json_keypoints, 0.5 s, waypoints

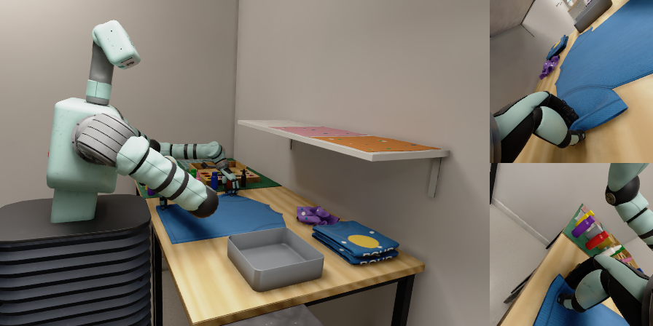R 265 179 793, 0 0 -100, 19 98 0, 16, tips 12 23 104, 18 52 106, 4 52 105. L 569 262 793, 0 -1 -100, -55 83 -1, 17, tips 13 -24 105, 18 -54 105, 4 -54 105. Base. Camera 90 -1040 1242, 38 90 -22, 92 -38 4
{"right": {"points": [265.3, 179.4, 912.8, 261.4, 161.5, 792.9, 268.3, 196.9, 792.8], "thumb": [12.4, 23.2, 104.1], "index": [17.7, 51.7, 105.5], "middle": [3.5, 52.2, 105.3]}, "left": {"points": [568.4, 263.4, 913.0, 558.6, 277.4, 792.8, 578.9, 246.7, 793.2], "thumb": [12.5, -24.4, 104.6], "index": [17.7, -53.8, 105.4], "middle": [3.6, -53.8, 104.9]}, "base": [0.0, 0.0, 0.000]}

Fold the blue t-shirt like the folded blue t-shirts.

{"right": {"points": [264.6, 172.9, 909.2, 262.4, 163.4, 789.2, 266.3, 183.3, 789.2], "thumb": [12.5, 29.4, 105.0], "index": [17.8, 40.5, 105.4], "middle": [3.5, 42.1, 105.6]}, "left": {"points": [570.7, 259.1, 908.2, 565.4, 267.1, 788.2, 576.6, 250.6, 788.3], "thumb": [12.6, -33.8, 104.8], "index": [17.6, -44.3, 105.3], "middle": [3.6, -45.6, 105.6]}, "base": [0.6, 0.3, -0.001]}
